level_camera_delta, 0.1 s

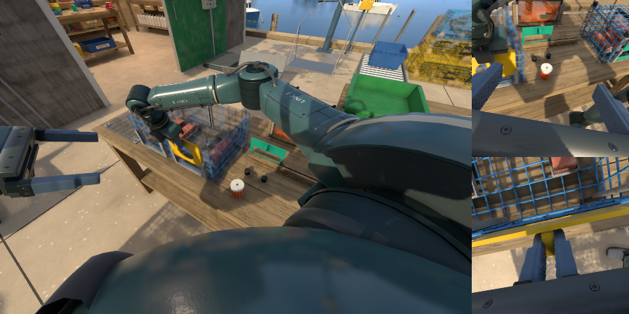R -215 417 440, 14 96 23, 85 0 -53, 11. L -274 227 208, 77 44 46, 51 2 -86, 110. Base. Head -38 48. Camera 633, 0 74 67, 100 0 0

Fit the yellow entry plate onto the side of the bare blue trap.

R500528500500500500489 L500500500
